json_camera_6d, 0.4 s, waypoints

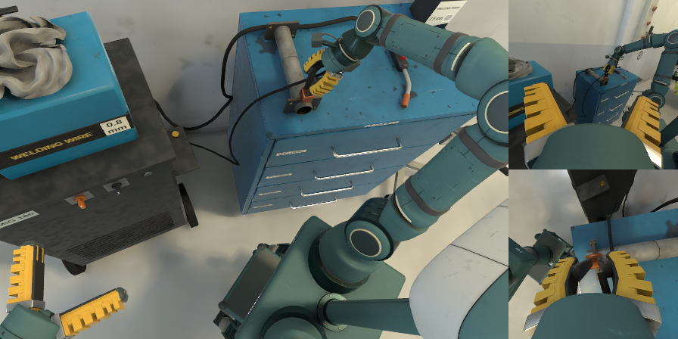R 151 -229 872, -55 38 74, -19 -92 34, 40. L -223 124 439, 42 -79 44, 89 45 -5, 87. Camera 1887, 12 -36 -92
{"right": {"position": [0.151, -0.229, 0.872], "rotation": [-0.815, -0.049, -0.577, -0.185, -0.922, 0.340], "gripper": 0.040}, "left": {"position": [-0.223, 0.124, 0.439], "rotation": [0.162, -0.414, -0.896, 0.892, 0.449, -0.046], "gripper": 0.087}}

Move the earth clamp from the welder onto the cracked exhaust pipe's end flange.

{"right": {"position": [0.151, -0.228, 0.874], "rotation": [-0.814, -0.042, -0.580, -0.194, -0.921, 0.338], "gripper": 0.073}, "left": {"position": [-0.223, 0.125, 0.439], "rotation": [0.162, -0.413, -0.896, 0.892, 0.449, -0.046], "gripper": 0.087}}
